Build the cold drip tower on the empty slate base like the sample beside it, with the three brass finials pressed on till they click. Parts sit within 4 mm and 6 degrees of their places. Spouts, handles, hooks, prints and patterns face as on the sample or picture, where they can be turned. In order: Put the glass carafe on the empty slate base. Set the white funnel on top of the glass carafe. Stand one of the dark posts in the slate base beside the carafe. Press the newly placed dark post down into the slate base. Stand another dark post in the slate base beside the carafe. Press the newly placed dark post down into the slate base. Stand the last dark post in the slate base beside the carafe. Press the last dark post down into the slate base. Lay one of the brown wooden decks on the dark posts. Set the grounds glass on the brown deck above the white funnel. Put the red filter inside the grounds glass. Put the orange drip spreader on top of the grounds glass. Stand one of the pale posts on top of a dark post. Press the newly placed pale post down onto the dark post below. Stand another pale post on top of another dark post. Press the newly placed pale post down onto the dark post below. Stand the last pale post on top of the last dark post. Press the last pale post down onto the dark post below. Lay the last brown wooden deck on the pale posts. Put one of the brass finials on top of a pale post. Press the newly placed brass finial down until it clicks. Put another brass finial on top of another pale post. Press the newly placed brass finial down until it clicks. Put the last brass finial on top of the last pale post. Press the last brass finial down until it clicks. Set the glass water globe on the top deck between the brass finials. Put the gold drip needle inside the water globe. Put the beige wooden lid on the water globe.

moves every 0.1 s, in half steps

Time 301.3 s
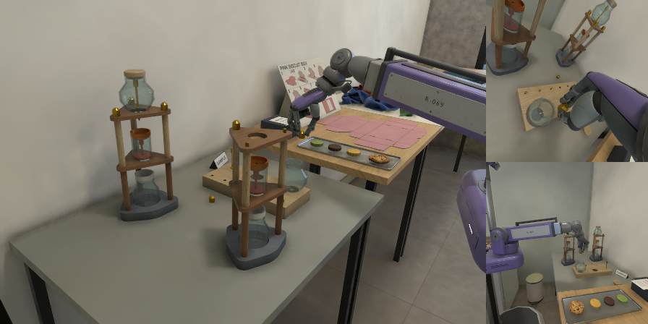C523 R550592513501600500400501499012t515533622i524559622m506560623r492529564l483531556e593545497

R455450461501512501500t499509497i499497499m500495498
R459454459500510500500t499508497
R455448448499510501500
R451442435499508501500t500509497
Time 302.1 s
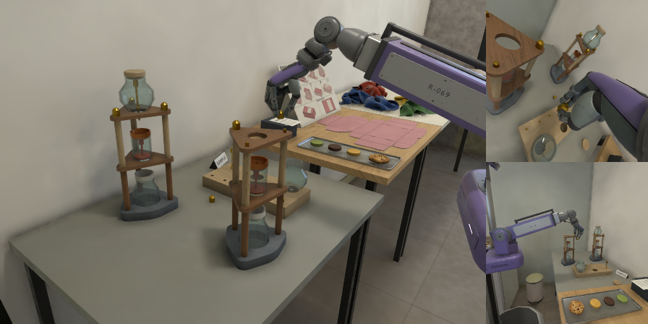C523 R531570488501600500400501510012t515534622i524559622m506561623r492529564l483531556e577528475

R462448402499492501500
R465452400499488501500
R466460398499486501500
R466466395499482501500
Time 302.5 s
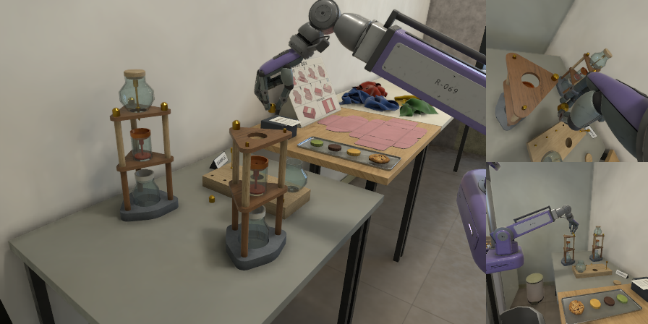C523 R523561468500600500400500503012t515533622i524560622m506560623r492529564l483531556e571520460

R465476397499480501500
R462486394499476501500
R459502394497472500500
R461514401499470499500
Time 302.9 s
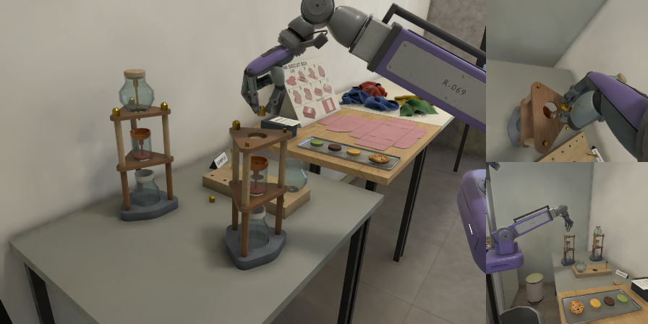C523 R515558447500600500401500487012t515533622i524560622m506560623r492529564l483531556e564518447

R464524415500470500500
R470530432499474501500
R481530458497482500500
R491526483
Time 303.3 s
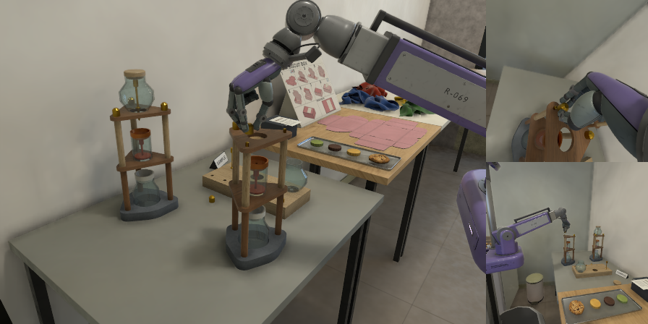C523 R509563432501600500405501470012t515534622i524560622m506560623r492529564l483531556e557522439

R498516496499496501500
R501506501
hold
hold
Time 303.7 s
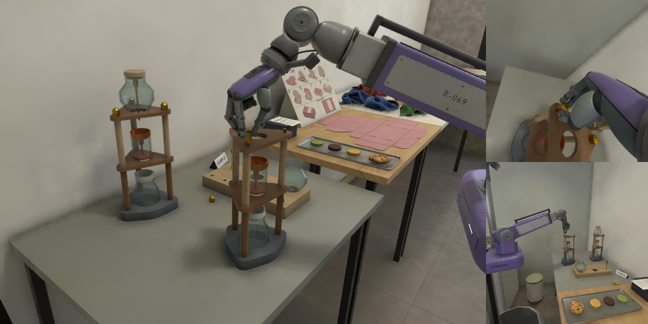C523 R508565432500600500405500468012t515534622i524560622m506560623r492529564l483531556e556524439

hold
hold
R501502501
R501506501
R501508501
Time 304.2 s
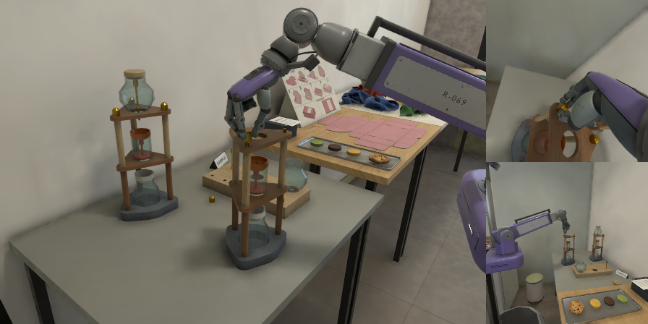C523 R508566432500600500405500468012t515534622i524560622m506560623r492529564l483531556e556525439

R501510501
R501510501
R501510501
R501506501
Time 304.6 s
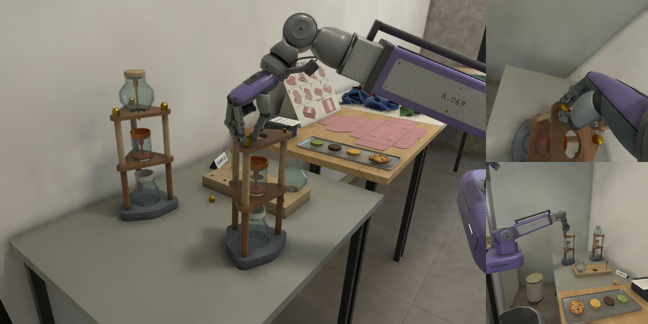C523 R508569432500600500405500468012t515534622i524560622m506560623r492529564l483531556e556526439

hold
hold
hold
Rt500505499i499498500m500497499r500500499
Rt500499500i500499500m500499500r500500501
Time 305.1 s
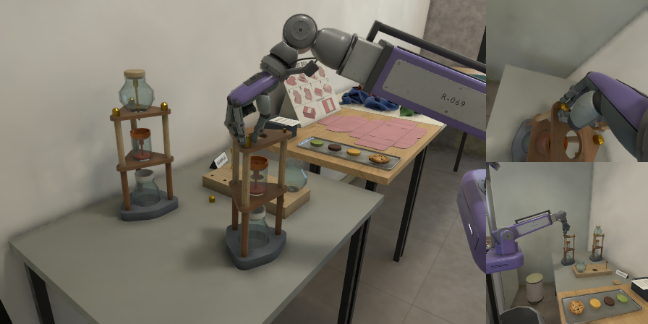C523 R508569432500600500405500468012t515533622i524560622m506560623r492529564l483531556e556527439

Ri500501500m500501500r499500500
Rr500500499
Rt500500499i500503500m500501499r500500499
Rt500499500i500504501m500501500
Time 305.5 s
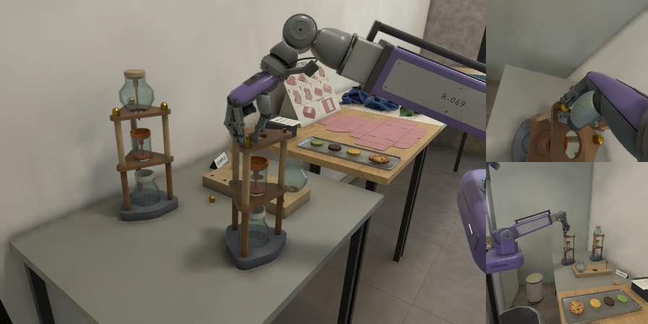C523 R508569432500600500405500468015t515531622i524561623m506562623r492528565l483531557e556527439

Rt500499500i500501500m500501500
Ri500499499
R503494500i500499500m500502500r500500503l500499504
R503488500i500501500r500499505l500500508
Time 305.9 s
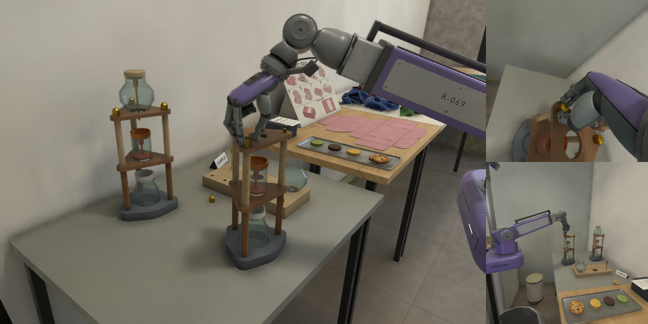C523 R508569432500600500405500468017t515531622i524562622m506563623r492528566l483530557e556527439

R504484501r499502509l500500506
R504484501i500501500l499503506
R504486501i500501500r500501504l500502507
Rr500501504l500501506
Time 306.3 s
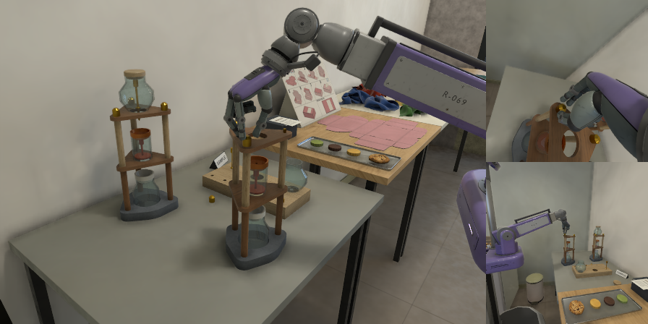C523 R508566431500600500405500468018t515531622i524564623m506565623r491530575l482532566e557524439

hold
Rt500502500i500497499m500498500r500501502l500501503
Rt500505500i500494499m500495500
Ri500496499m501495500
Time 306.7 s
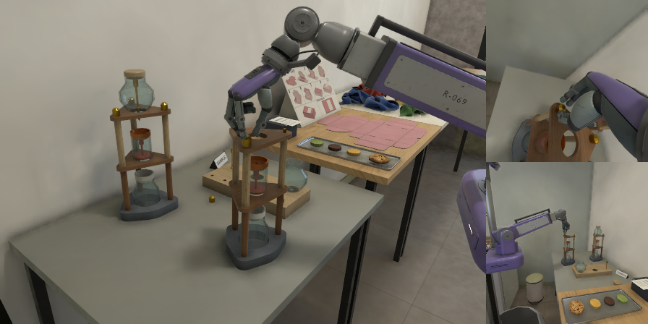C523 R508566431500600500405500468014t515533622i524561622m506562623r492531579l482532570e557524439

Rt500504500m501495500
Rt500503500i500498500m500497500
Rt501505498i499497499m499496498r500500498l500500499
Rt501500500i500499500m500499500r500500499l501500500
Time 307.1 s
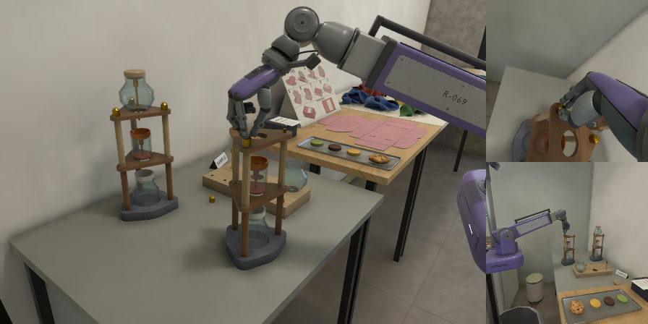C523 R508566431500600500405500468005t515538621i524557622m506557623r492531578l482533570e557524439

Rt500502500i500499500m500498500
Rt500506498i500497499m500496499r500499497l501499499
Rt500506498m500497499r500499496l501499497
Rt500498501i500502500m500502500r499500500l500500501
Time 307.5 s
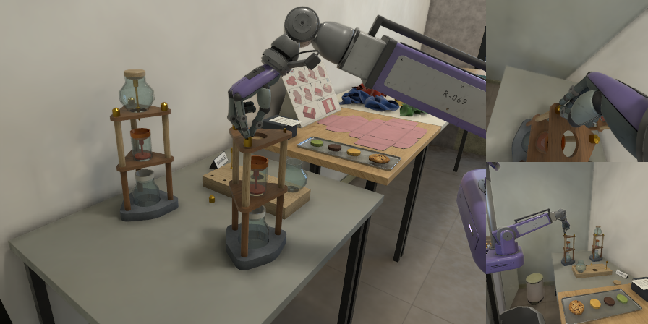C523 R508566431500600500405500468000t515543620i523554621m506554622r492531576l482532568e557524439

R503504503m500504501
R501510501t500499500i500506501m500501500r500501501
R501514501t501506498i500502501m500496499r500499497l501500498
R501518501t500504499i500501501r500499496l501500497
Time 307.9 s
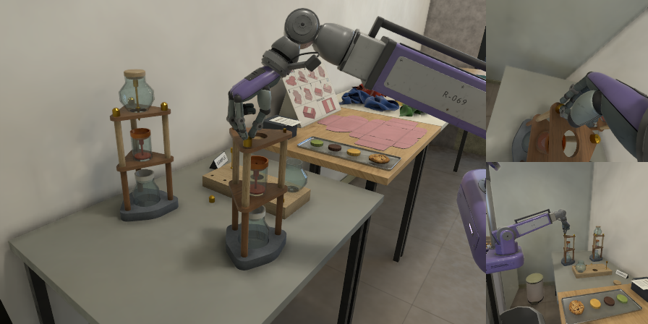C523 R509566431500600500405500468003t516542620i523560622m506558623r491531577l482532569e557525439

R501522501r500499496l501500497
R501526501r500499496l501500498
Rl501500498
R499524501r500500497
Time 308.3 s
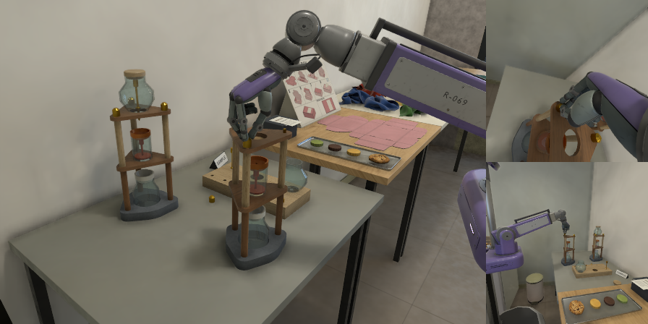C523 R509567431499600500405499469002t516543619i524560622m507560624r491530573l482531565e557526439

Rr500500497
Rl501500499
hold
R499518501r500500498
R499510501r500500498
R499502501r500500498l501500500
R501494501
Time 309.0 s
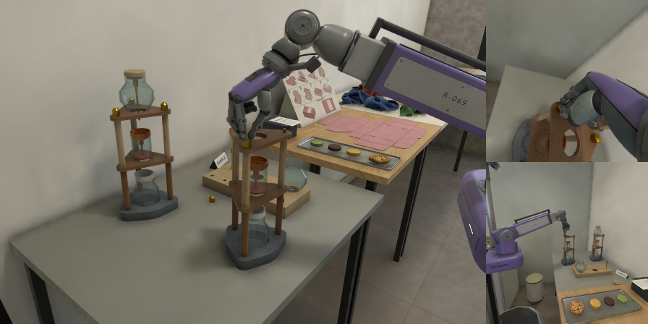C523 R508567431500600500405500468002t516542620i524560622m507559624r492530571l483531563e557525439

R501492501t500501500i500501500m500494498r500500499
Rt499495500i500503500m500500498r500500502l500500502
R501498501t499489502i500505501m500507500r499501503
Rt499488502i500505501m500510501l500500505
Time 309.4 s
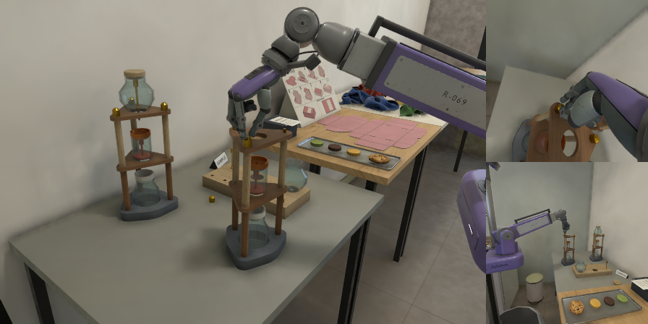C523 R508566431500600500405500468008t515538621i523562623m507559622r492530573l482531564e557524439

Rr500501503l500500505
Rr500501503
Rr500501503l500501502
Rr500500502l500501502
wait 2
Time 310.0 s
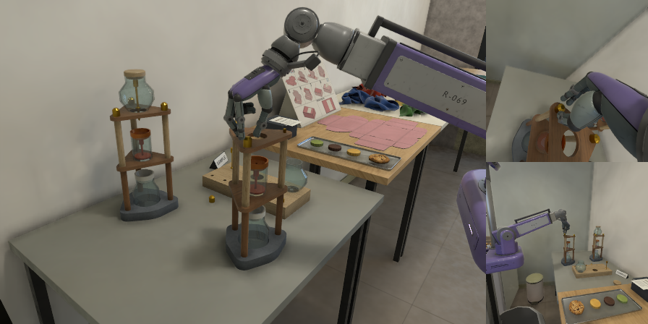C523 R508566431500600500405500468021t515530622i524566623m507565623r492531578l482532570e557524439

hold
R501500501
hold
R501502501
R501504501
R501508501
R501510501
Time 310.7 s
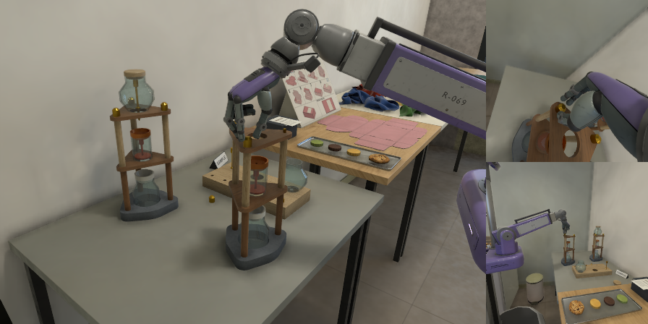C523 R508567431500600500405500468021t515530622i524566623m507565623r492531578l482532570e557525439

R503512503
R503510503
hold
R503500500
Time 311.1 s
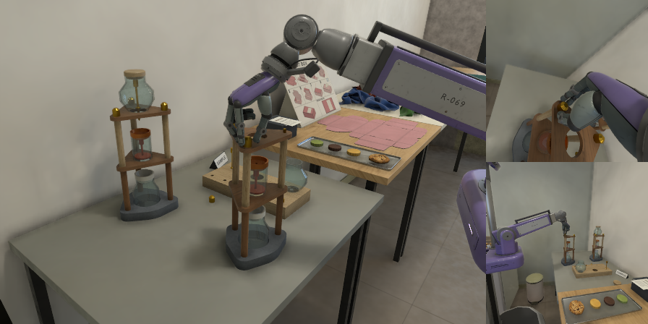C523 R508569432500600500405500468021t515530622i524566623m507565623r492531578l482532570e557527439

Rt500502500i500496500m500497500
Rt500503500
Rt501506498i500495499m500497499r500500499
Rt500501500i500498500m500498500
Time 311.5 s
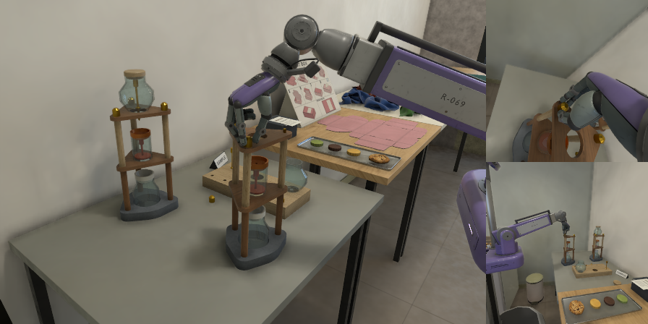C523 R508569431500600500405500468015t515532622i524562623m507562623r492531578l482532570e557527439

Rt500501500
Rt500505499i500497500m500496499r500500499l501500500
Rt501511497i499495499m499495498r500499496l501500497
Rl502499496
Rt501508497i499497499r500499496
Rt501507497r500499496l502500496
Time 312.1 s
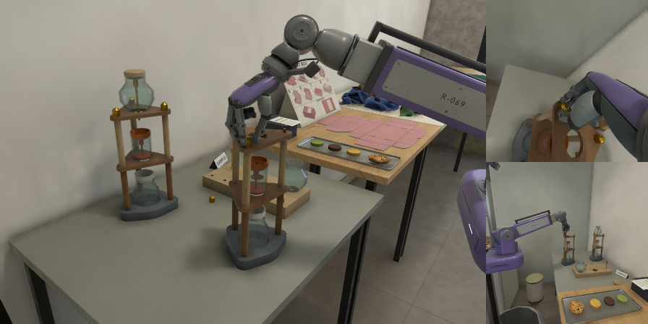C523 R509569431500600500405500468012t515534622i523561623m506561623r492530574l483531566e557527439

Rm500497498r500499496l501500496
R501498501m500496498r500499496l501499496
Rr500499496l501500496
Rr500499496
Rr500499496
Rt500507498i500496499r500500496l500500498
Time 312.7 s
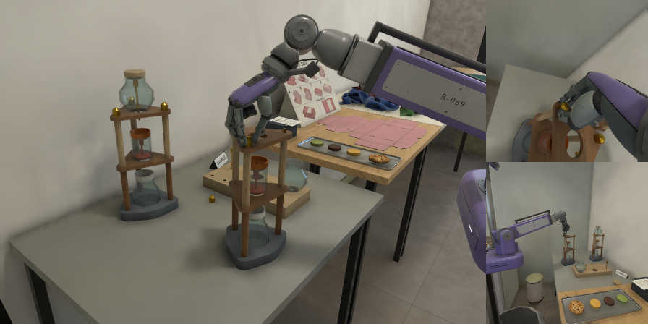C523 R508569431500600500405500468013t515534621i523561622m506561623r492529568l484531559e557527439

R501496501t500505498i500497499m500497499l500500499
R501492501t500504499i500498500m501498500l500500501
R501490501t500503499r500501500l500500503
Rm500498499r499501502l500500504
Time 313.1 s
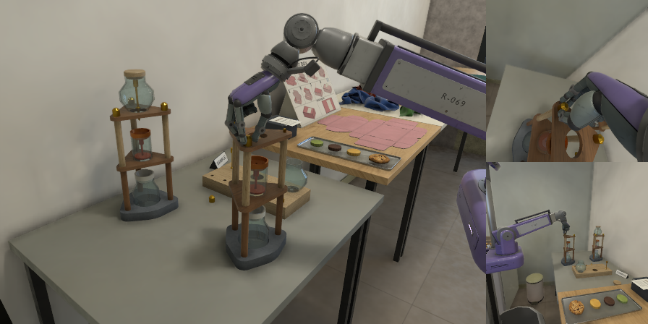C523 R508568431500600500405500468014t515533622i524561623m507562623r492529566l483531559e557526439

Rl501501504
Rr500500501
Rt500503499r500500501l501500503
Ri499499500m500499500r500500501
Rl500500503
hold
Ri500499500r499500500
Rt500502499
R501502501l501501502
